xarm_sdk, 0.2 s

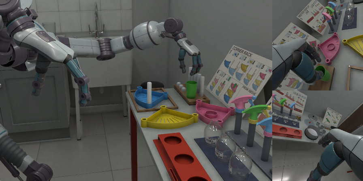R 614 -322 359, 0 0 -100, 100 0 0, 119, tips 21 -14 152, 30 130 154, 6 130 155. L 788 569 176, -1 -2 -100, -94 33 0, 30, tips 21 -33 153, 34 -83 155, 9 -83 154. Base. Camera 1031 -910 624, -32 88 -35, 94 34 -1
right.set_servo_cartesian([614.2, -322.1, 358.7, 179.8, 0.1, 90.0])
right.set_gripper_position(850)
right.move_thumb(21.3, -13.6, 151.9)
right.move_index(29.9, 129.6, 153.6)
right.move_middle(5.7, 130.3, 154.5)
left.set_servo_cartesian([787.8, 568.9, 176.2, 179.9, -1.0, -109.4])
left.set_gripper_position(217)
left.move_thumb(21.3, -32.7, 152.9)
left.move_index(33.7, -83.3, 154.7)
left.move_middle(9.1, -83.4, 154.3)
base.move(0.0, 0.0, 0.0)

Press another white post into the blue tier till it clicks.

right.set_servo_cartesian([614.0, -322.4, 358.2, 179.8, 0.0, 90.0])
right.move_thumb(21.2, -13.5, 151.9)
left.set_servo_cartesian([826.8, 606.0, 173.2, 180.3, -0.1, -106.4])
left.move_thumb(21.4, -32.6, 152.9)
left.move_index(33.7, -83.4, 154.7)
left.move_middle(9.3, -82.7, 154.3)
base.move(-0.2, 0.0, 0.0)
